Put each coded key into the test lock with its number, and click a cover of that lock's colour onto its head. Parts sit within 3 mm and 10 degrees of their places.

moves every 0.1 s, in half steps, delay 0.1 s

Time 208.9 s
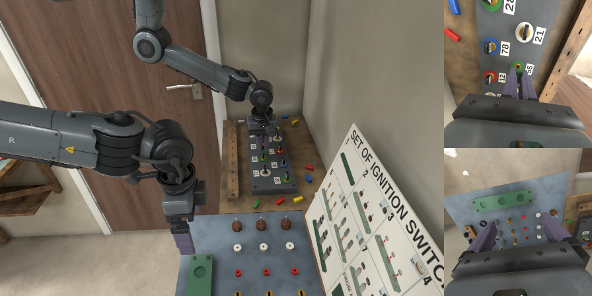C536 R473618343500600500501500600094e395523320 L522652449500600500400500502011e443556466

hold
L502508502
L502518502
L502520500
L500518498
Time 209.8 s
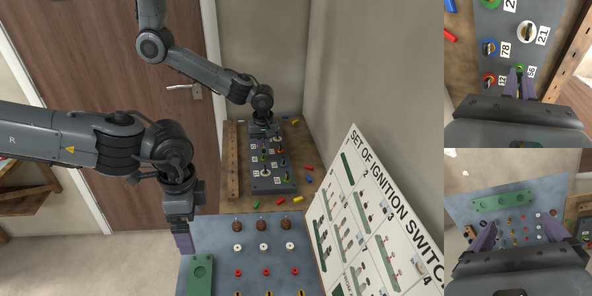C536 R473618343500600500501500600094e395523320 L523656449500600500400500502011e445556465

L496502498
L496488498
L498486500
L500492500
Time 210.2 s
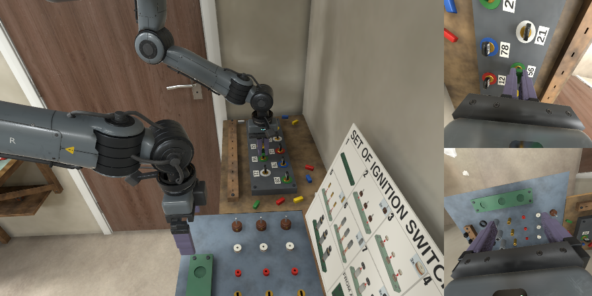C536 R473618343500600500501500600094e395524320 L522655449500600501400500502011e444556466

L500498498498500500500
hold
hold
hold
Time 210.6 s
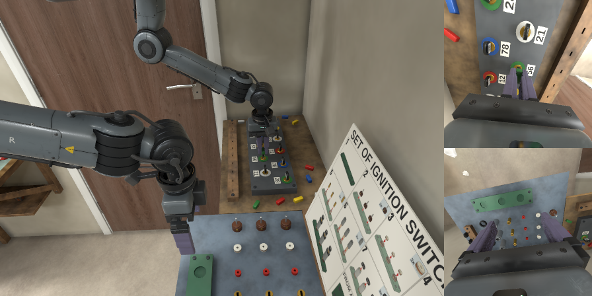C536 R473618343500600500501500600094e395523320 L522654449500600500400500502011e444556465

hold
L500508500
L500514500500500500511
L500510498
hold
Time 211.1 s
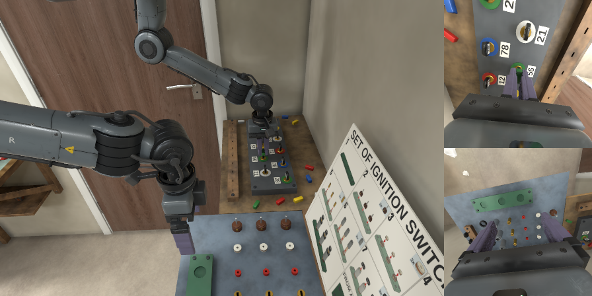C536 R473618343500600500501500600094e395523320 L522655449500600500400500502011e444556465

hold
L500502500
hold
L500496500500502500500
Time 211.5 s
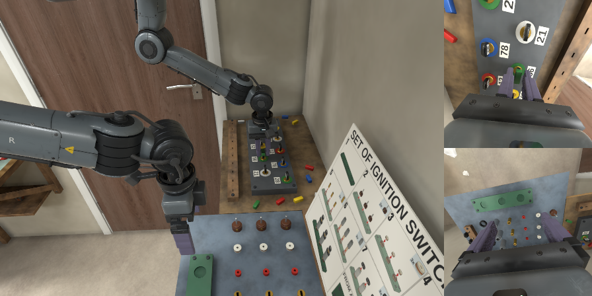C536 R473618343500600500501500600094e395523320 L522656449500600500400500502022e445556465

L497470494500506500500
L497448488500514500518
L494464474500534500500
L491488461500552500500e507500534
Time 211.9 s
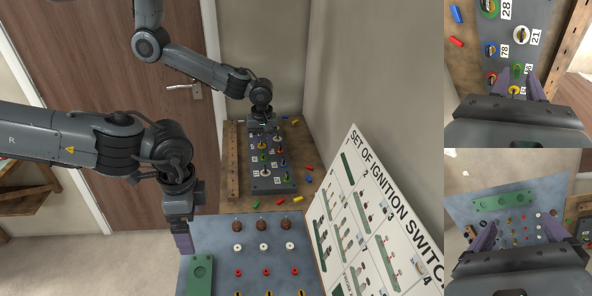C536 R473618343500600500501500600094e395523320 L522648447501600500401501511040e442556467

L490498451500558500500e517500535
L490500453500558500500e522502526
L490500453500558500500e524502522
L488500453500558502500e526502518
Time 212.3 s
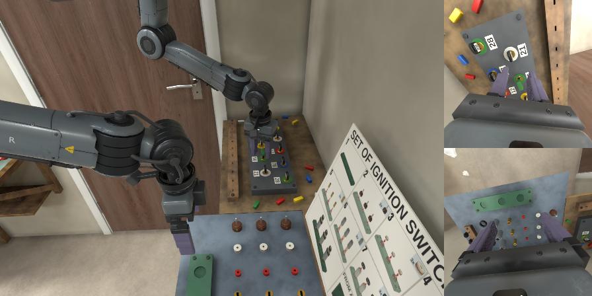C536 R473618343500600500501500600094e395523320 L519648437501600500415500553040e445556474

L490500453498558502500e529504513
L490502451498558500500e529504512
L488500453500558500500
L488500451500558500500
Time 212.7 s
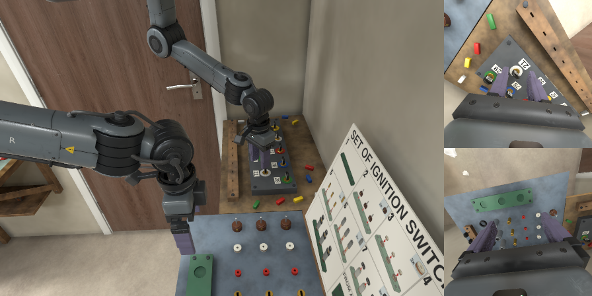C536 R473618343500600500501500600094e395524320 L517648426500600500448500585040e451556478

L490500451500558500500
L490500453500558500500
L490500453500558502500
L490500453500558502500
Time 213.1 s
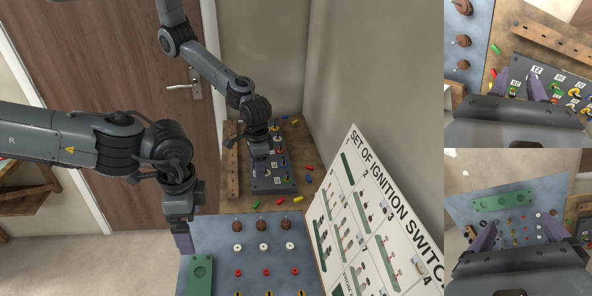C536 R473618343500600500501500600094e395523320 L514648415501600500491500600040e460557478

L490498451498558500500
L488502453498558500500
L490520453500556500500
L492540457500550500500
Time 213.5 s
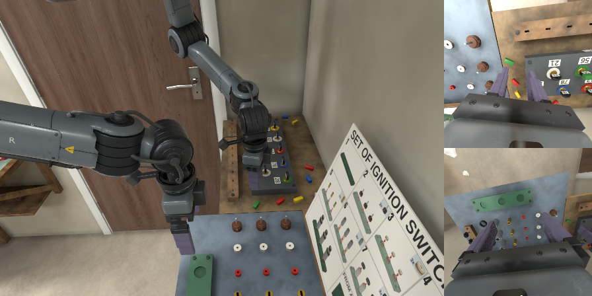C536 R473618343500600500501500600094e395523320 L512649404501600500535500594040e468557475

L494552474500532502500
L497554490500514502500
L500534498
L500510500
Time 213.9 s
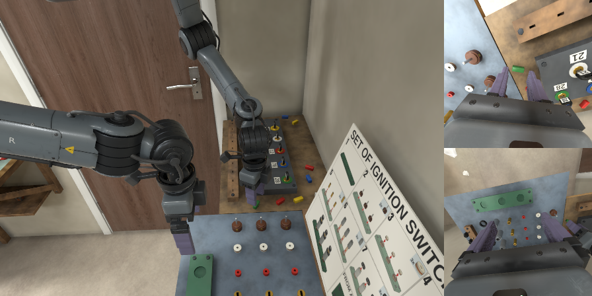C536 R473618343500600500501500600094e395523319 L511660400500600501554500584040e477557467

hold
hold
L500516498
L502532500
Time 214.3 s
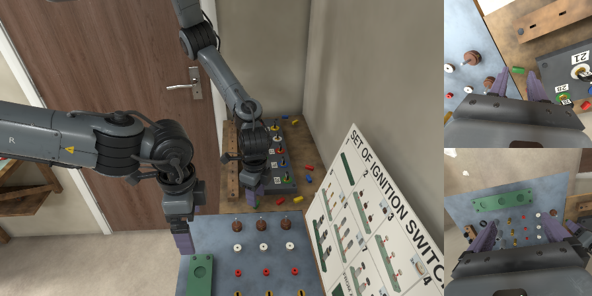C536 R473618343500600500501500600094e395523320 L511661399500600500554500584040e477557467

L502534500e518496480
L502528500
L500516500
L498504500
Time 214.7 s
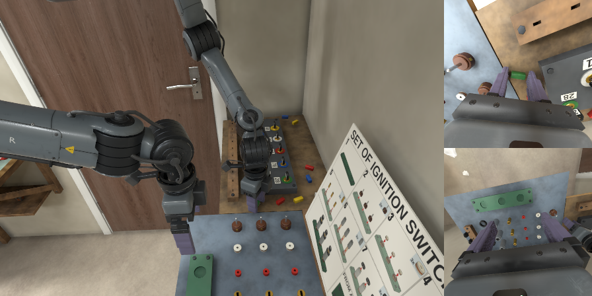C536 R473618343500600500501500600094e395523320 L511668399500600500554500584040e480556462

hold
L500500500500500498460
L500500500
hold
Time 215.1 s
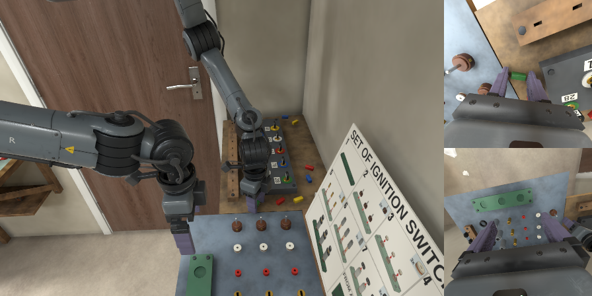C536 R473618343500600500501500600094e395523320 L511668399501600500554500584040e480556462

hold
hold
hold
hold
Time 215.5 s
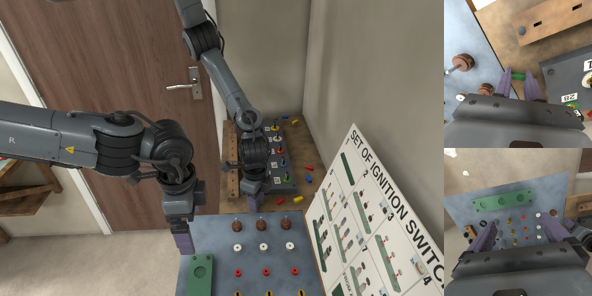C536 R473618343500600500501500600094e395523320 L511668399501600500554500584028e480556462

hold
L500470500
L502440502
L510428517500498502500
L523428532500496502500
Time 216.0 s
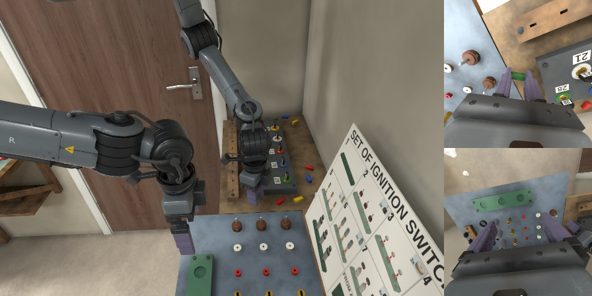C536 R473618343500600500501500600094e395523320 L511659400501600500554500584028e478557467

L539452553500494500500
L552478566500488500500
L562492567500476500500
L569498556500466500500
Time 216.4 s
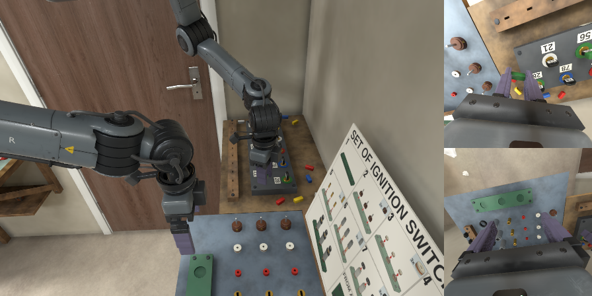C536 R473618343500600500501500600094e395523320 L521650412500600500547500588028e474556476

L563502537502456500500
L556502517502450500500
L545506506500456498500
L535512505500466498500
